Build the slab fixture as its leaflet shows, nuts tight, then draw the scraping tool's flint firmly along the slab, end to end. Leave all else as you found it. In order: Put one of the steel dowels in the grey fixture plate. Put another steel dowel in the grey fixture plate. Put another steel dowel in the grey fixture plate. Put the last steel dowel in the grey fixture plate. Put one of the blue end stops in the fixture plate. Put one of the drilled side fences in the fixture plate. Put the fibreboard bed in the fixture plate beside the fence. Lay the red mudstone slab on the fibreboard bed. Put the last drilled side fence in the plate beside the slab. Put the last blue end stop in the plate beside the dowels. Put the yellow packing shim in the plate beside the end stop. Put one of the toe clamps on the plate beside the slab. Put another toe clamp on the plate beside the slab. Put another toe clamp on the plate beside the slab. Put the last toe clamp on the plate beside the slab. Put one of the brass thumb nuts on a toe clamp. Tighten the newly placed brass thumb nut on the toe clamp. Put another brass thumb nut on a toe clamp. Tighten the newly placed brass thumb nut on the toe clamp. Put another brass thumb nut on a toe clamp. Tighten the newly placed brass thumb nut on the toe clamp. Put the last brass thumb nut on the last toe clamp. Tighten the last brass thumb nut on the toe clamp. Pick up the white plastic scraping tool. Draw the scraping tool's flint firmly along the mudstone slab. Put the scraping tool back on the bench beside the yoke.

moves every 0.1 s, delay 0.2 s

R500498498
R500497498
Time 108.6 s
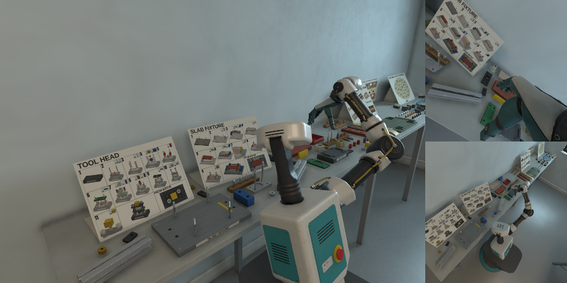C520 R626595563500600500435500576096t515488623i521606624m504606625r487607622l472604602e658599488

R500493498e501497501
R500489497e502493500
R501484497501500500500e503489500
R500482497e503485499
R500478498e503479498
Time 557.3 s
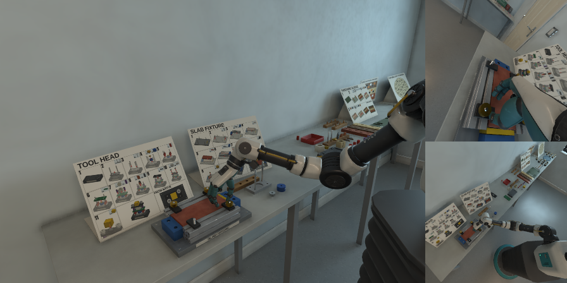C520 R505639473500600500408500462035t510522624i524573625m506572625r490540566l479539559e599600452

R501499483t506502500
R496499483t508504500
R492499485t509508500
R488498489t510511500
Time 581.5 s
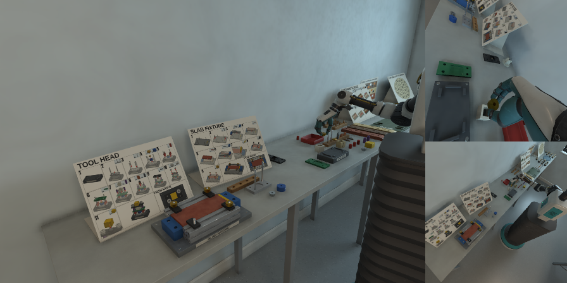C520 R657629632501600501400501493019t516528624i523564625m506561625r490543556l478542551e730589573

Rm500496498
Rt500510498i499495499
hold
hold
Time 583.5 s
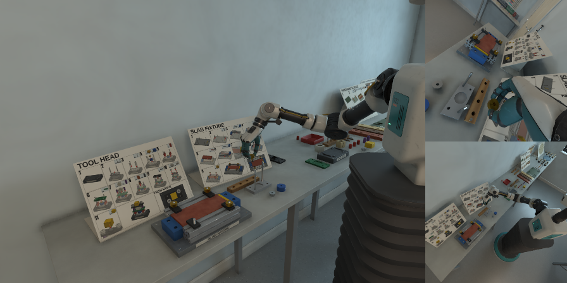C520 R536626546500600501417501444020t515528624i523564625m506561625r490543556l478542551e629589532

B516548554
B514540545
B511532536
B508523526
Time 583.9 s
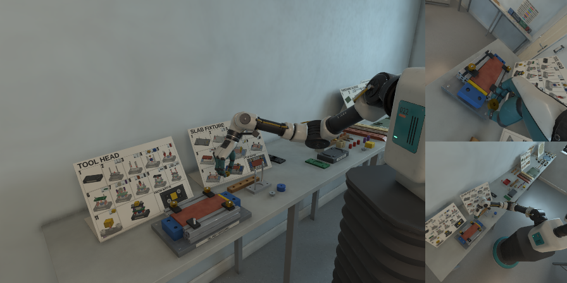C520 R507626503500600501428501431020t515528624i523564625m506561625r490543556l478542551e600588506

B505513515
hold
hold
hold
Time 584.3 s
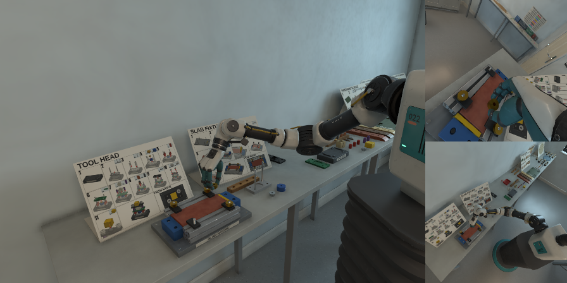C520 R496626482500600501434501425020t515528624i523564625m506561625r490543556l478542551e589588493

hold
hold
hold
hold
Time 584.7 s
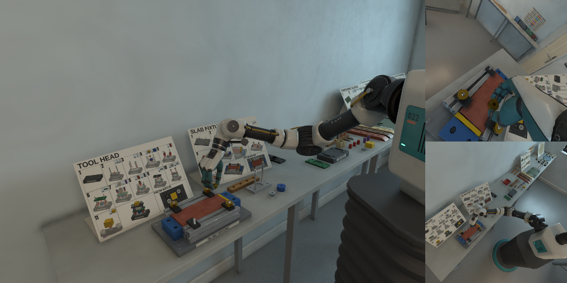C520 R496626483500600500434500425020t515528624i523564625m506561625r490543556l478542551e588588492

hold
hold
hold
hold
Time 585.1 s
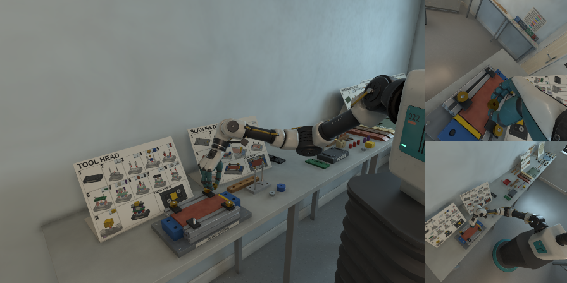C520 R496626482500600501434501425020t515528624i523564625m506561625r490543556l478542551e588589492

R493498487500499500500
R485498474
R478498462500498500500t501512497
R475498459500497500500
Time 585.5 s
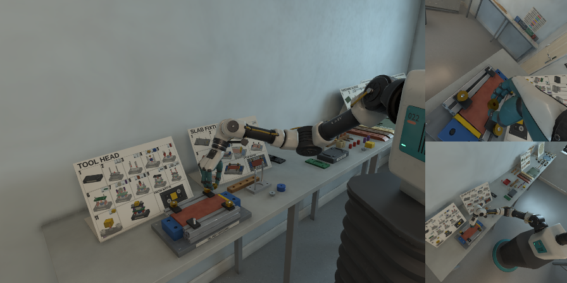C520 R496626482500600501434500425020t515528624i523564625m506561625r490543556l478542551e587589491

R473498457500497500500t501513497i499493498
R473499456500497500500
R475499458t501513496m500494498
R478499462501498500500t501514496
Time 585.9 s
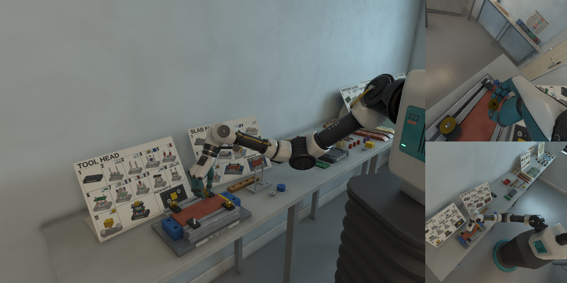C520 R486626466500600500437500423020t515528624i523564625m506562625r490543556l478542551e576595475

R483501470501498501500
R487504477i499492498
R493504487
R498500494500500500500
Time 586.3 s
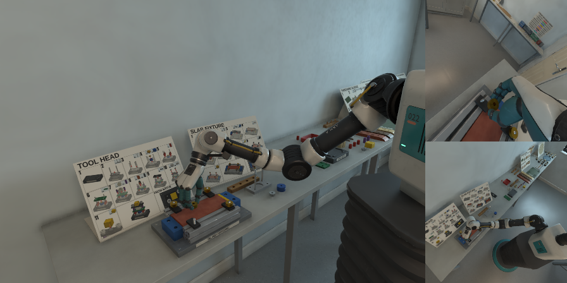C520 R478627450500600501439501421019t515528624i523564625m506562625r490543556l478542551e567595460

R501498499
hold
hold
R506503498
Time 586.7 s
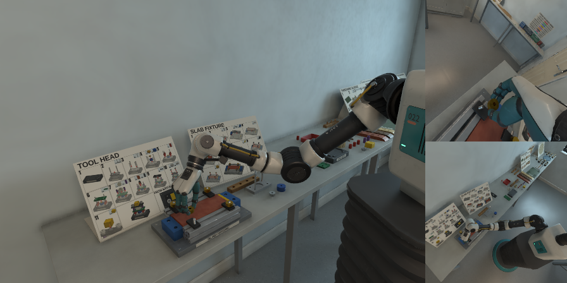C520 R476628447500600501439501420019t515528624i523564626m506562625r490543556l478542551e565595456

R509508497
R510510497499500501500
R506508497
hold
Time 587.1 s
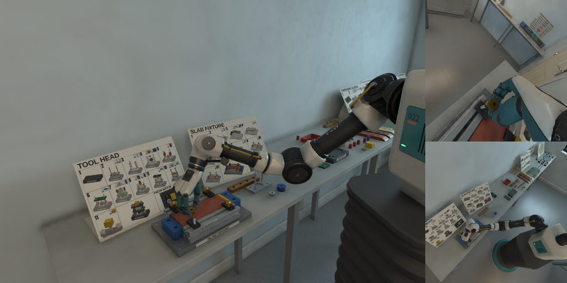C520 R478631447500600501439501420019t515528624i523564626m506562625r490543556l478542551e568597457

hold
R501499499
hold
hold
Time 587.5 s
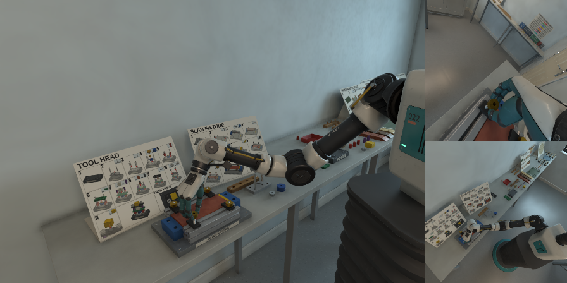C520 R479633447499600500439499420019t515528624i523564626m506562625r490543556l478542551e569598457

hold
hold
R502500499501500499500
R502502499
R502504498
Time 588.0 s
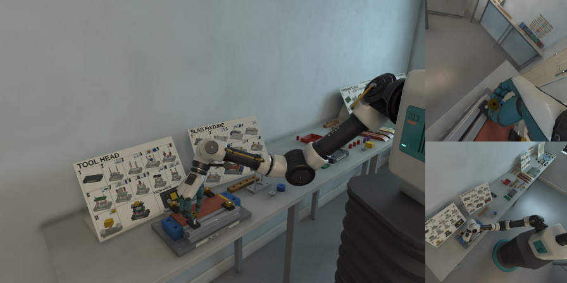C520 R479633447499600500439499420019t515528624i523564626m506562625r490543556l478542551e569598457

R501504499
R502505499
R502504499
R502504499
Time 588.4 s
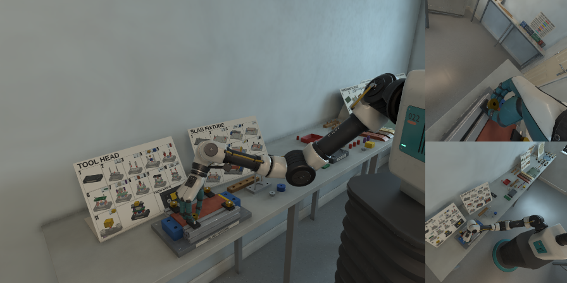C520 R479636446500600500439501420019t515528624i523564626m506562625r490543556l478542551e569599456

R502504499
R502503499
hold
Rt503513497m500492497
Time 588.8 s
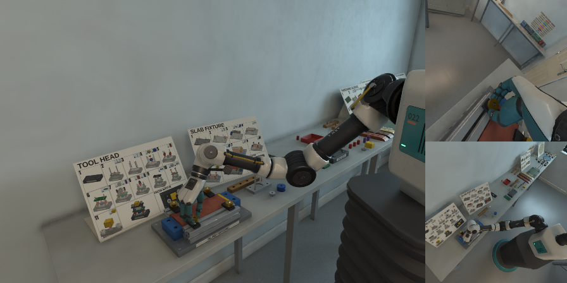C520 R479638446500600500439500420019t514529624i524564626m506562625r490543556l478542551e569599456

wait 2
Rt501507498i499495498m500496498
Rt500501500i500499500m500499500
Rt500498500i500502500m500502500
Rt500496500i500504500m500504500
Rt500492500i500508500m500510500r500499502l500499501
Rt500494500i500508500m500510500l501498503
Rt501497500i500504500r500498506l501497504
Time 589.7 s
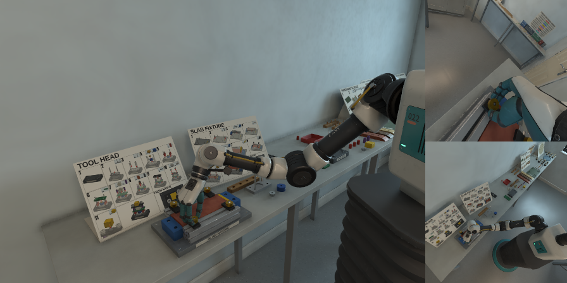C520 R479638446500600500439500420024t514526624i524566626m506565626r490543556l478542551e569599456

R500498499m500502500r500499504l501499505
Rm500499500
Rr500500502l500499503
Rr500500502l500500502
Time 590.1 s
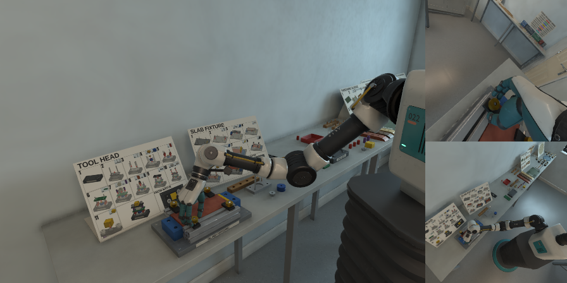C520 R479638447500600500439501420037t515521624i524573626m506574626r490541562l479539556e569599456

Rr500500502l500500502
Rr500500502
Rr500500502
R497497495
R494496490r500499501
R496496486
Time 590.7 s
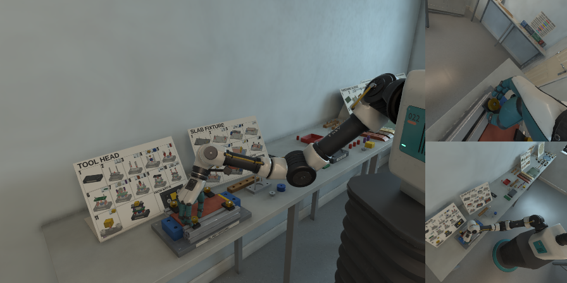C520 R479638446500600500439501420037t515521624i524573626m506573626r490541565l478539559e569599456

R502498485
R503498484t501505500
R500498484t502508500
R495498486t502511499
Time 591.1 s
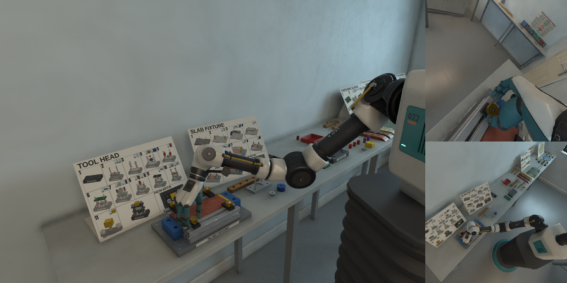C520 R478637443500600501439501420042t513515625i524573626m506573626r490540566l478539559e568599453

R491498490t501513499
R487498495t499514498
R486498503t496512498
R488498510
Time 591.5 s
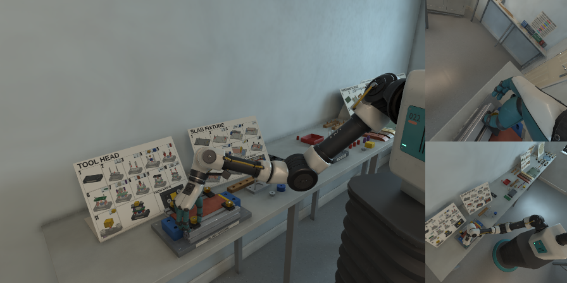C520 R477638438501600500439501421038t520519625i524573626m506573626r490540566l478539559e566598448

R492499514t493501500
R498499515t494497501
R503499513t496494501
R509499510t497490502
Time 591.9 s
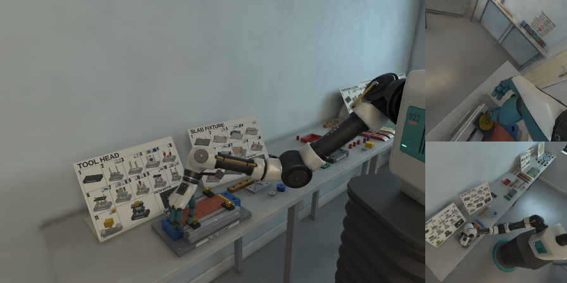C520 R472637440500600500439501420027t516531623i524573626m506573626r490540566l478539559e563595449

R512499507t499488502
R515499502t501487502
R515499497t504488501
R514500491t506492501
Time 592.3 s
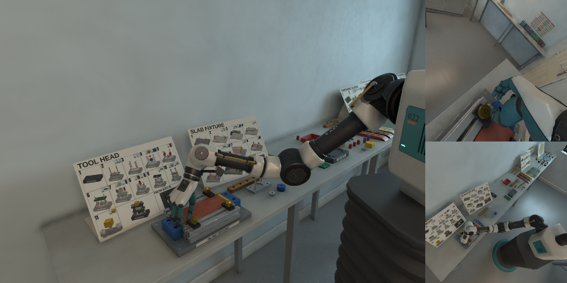C520 R473637444500600501439500420029t510528623i524573626m506573626r490540566l478539559e564595452

R510499486t508496501
R505499484t507500500
R499498485t505503500
R494499488t503507500
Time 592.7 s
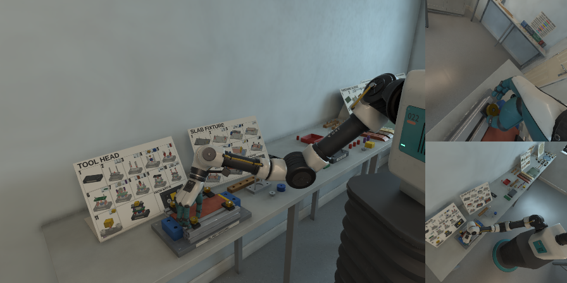C520 R478638443500600501439501420043t513514625i524573626m506573626r490540566l478539559e568599453

R491498492t500507500
R489498497t498510499
R488498503t496510499
R489498509t493509499
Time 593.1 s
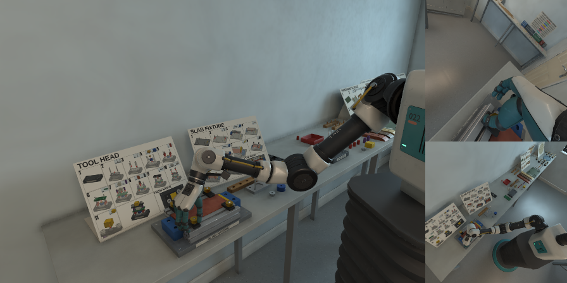C520 R477638438501600500439501420044t520514625i524573626m506573626r490540566l478539559e567599449

R490498514t491506499
R496499517t489501500
R501500517t488495501
R508500513t490491501
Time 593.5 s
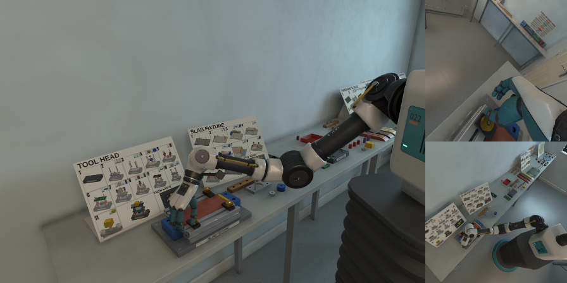C520 R472637440500600500439500421027t520531623i524573626m506573626r490540566l478539559e562594450

R513499509t494488502
R515499502t499488501
R514498495t502492501
R512499490t504495501
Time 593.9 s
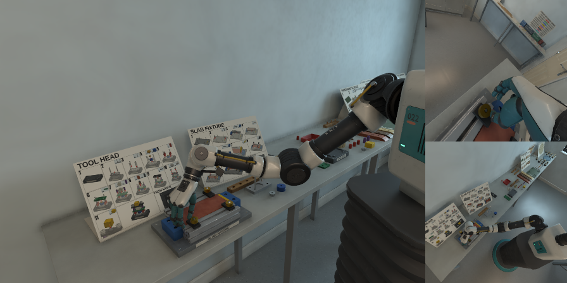C520 R474638445500600500439501420034t508523624i524573626m506573626r490540566l478539559e565596453

R508498487t505498501
R504498485t507502500
R499498485t506505500
R495499488t505509500
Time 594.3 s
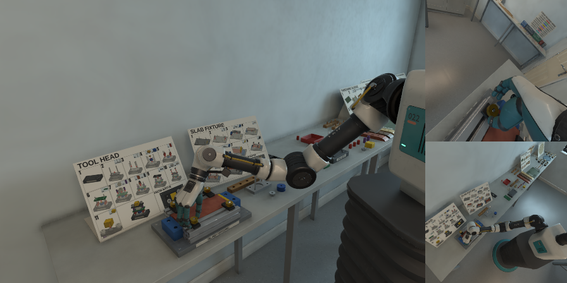C520 R478638443500600501439501420044t510514625i524573626m506573626r490540566l478539559e568599453

R491498491t503511499
R488498496t500513499
R486498502t498513498
R487498509t494511498
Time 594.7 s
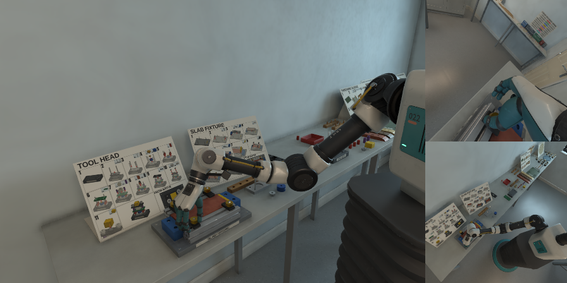C520 R477638438501600500439501421044t519513625i524573626m506573626r490540566l478539559e567599449

R490498514t491506499
R496499517t490500500
R502499516t492495501
R508499512t494491502
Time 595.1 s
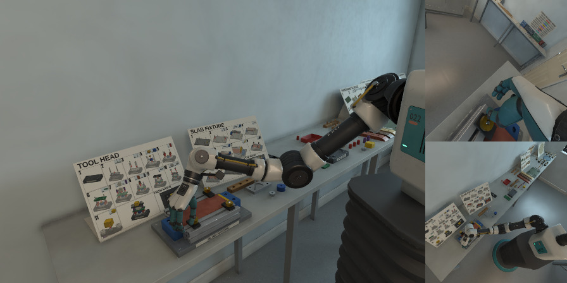C520 R472638439500600500439500420027t519531622i524573626m506573626r490540566l478539559e563595449

R512499508t497489502
R515499502t500487502
R515499497t503488502
R513500491t505491502
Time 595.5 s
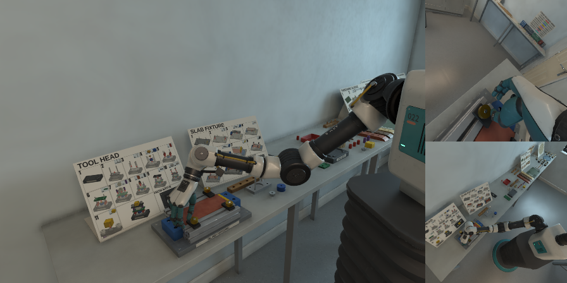C520 R473638444500600500439500420028t509529623i524573626m506573626r490540566l478539559e564595452

R510499487t508496501
R505499485t509500501
R500499484t508504500
R494499487t506507500
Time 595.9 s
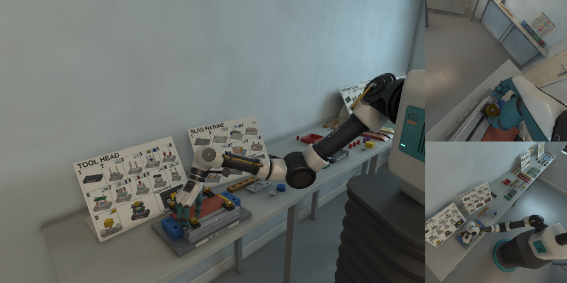C520 R478638443500600501439501420044t509514625i524573626m506573626r490540566l478539559e568599453

R491498491t504510499
R488498497t501511499
R487497503t498511499
R488497509500500501500t494509499
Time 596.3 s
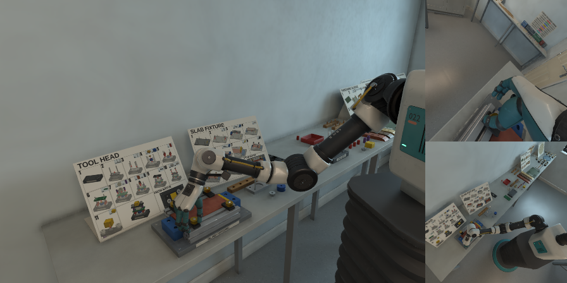C520 R477638438501600500439501420044t520514625i524573626m506573626r490540566l478539559e567599449

R491498514t492506499
R496499516t490500500
R501499516t490495501
R507499513t491490502
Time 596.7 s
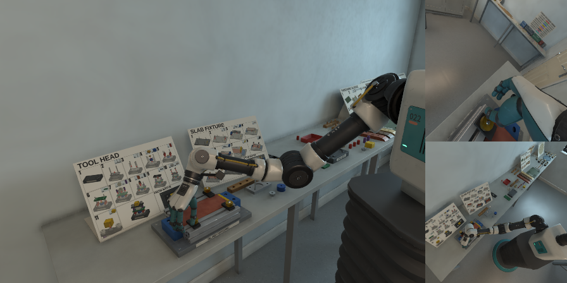C520 R473638439500600500439500420028t522530623i524573626m506573626r490540566l478539559e563595449

R512499510t493487502
R515500503t497486502
R516500498t501487502
R515500500t505490501
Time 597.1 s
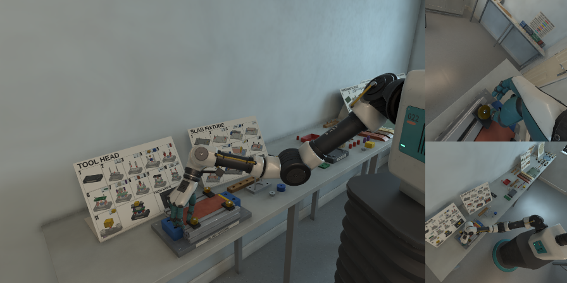C520 R473638444500600500439500420028t510529623i524573626m506573626r490540566l478539559e564595453

R513500505t508495501
R507499506t506501500
Rt503505500
R501498500
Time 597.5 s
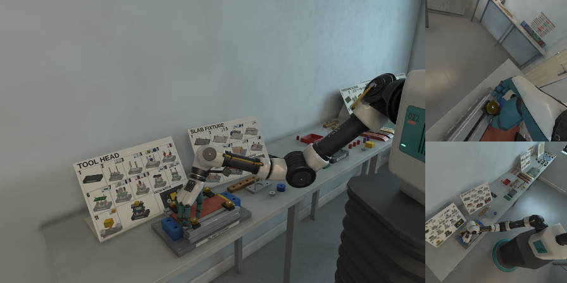C520 R479638445500600500440500420042t512516625i524573626m506573626r490540566l478539559e569599455

hold
Rt500502500
R499498497
R495497493
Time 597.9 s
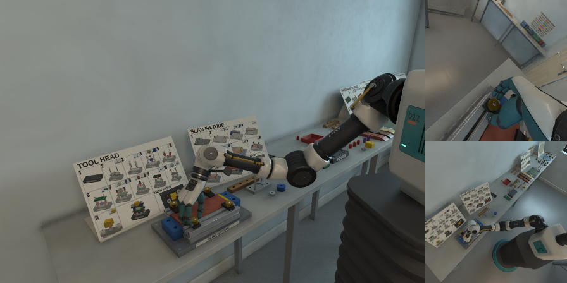C520 R479639446500600500439500420038t515520625i524573626m506573626r490540566l478539559e570599456

R495497488
R500498486
R504498485
R502498483t502506499
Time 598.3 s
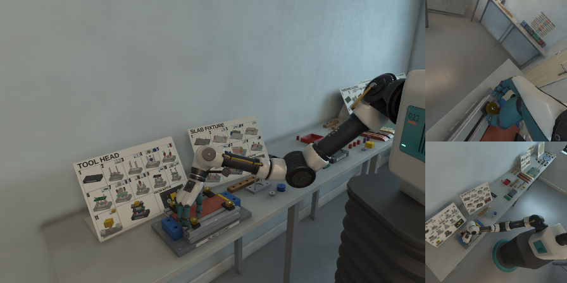C520 R478638444500600500439500420041t514517625i524573626m506573626r490540566l478539559e568598454

R498498484t503508499
R492498487t502511499
R488498493t500512499
R486498499t498512499
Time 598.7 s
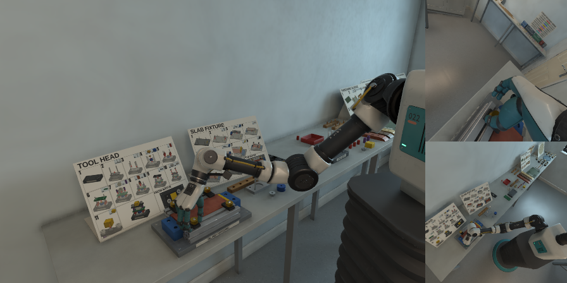C520 R478638439500600500439501421043t517515625i524573626m506573626r490540566l478539559e569600450

R487498507t496508499
R490499512t494503499
R495499515t494499500
R500498515t495495500
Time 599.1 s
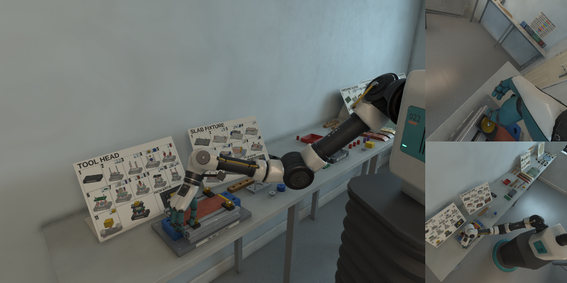C520 R473638439500600500439500420027t517530623i524573626m506573626r490540566l478539559e563595449

R506499514t496492501
R511499510t498490502
R514500505t500488502
R516500498t502488502
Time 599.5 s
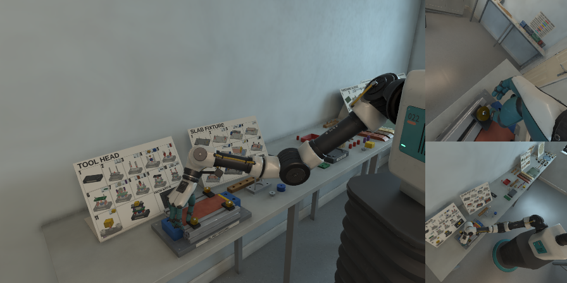C520 R472638444500600500439500420027t512530622i524573626m506573626r490540566l478539559e563594451

R515500493t504490501
R513499488t506494501
R508499485t507499501
R502499484t505502500
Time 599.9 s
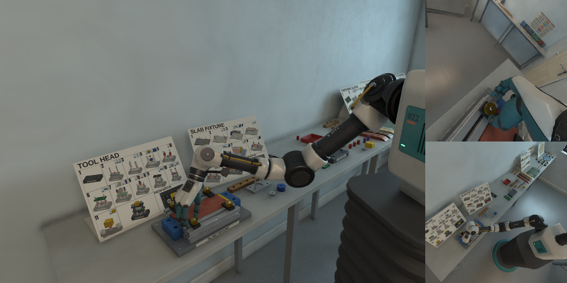C520 R477638444500600500439500420042t511516624i524573626m506573626r490540566l478539559e567598454

R497499485t504505500
R492498490t502506499
R489498494t499508499
R487498500t498509499
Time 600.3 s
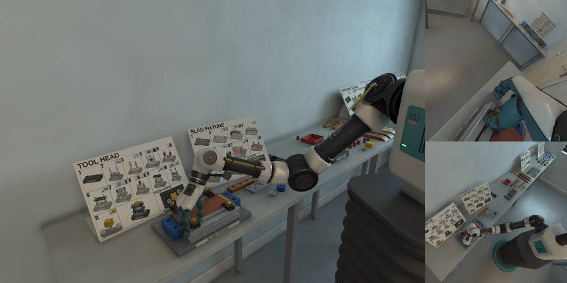C520 R478639438500600500439500420044t519514625i524573626m506573626r490540566l478539559e568599449

R487497506t495509499
R489497512t492508499
R493498516t489503500
R498499518t487498501
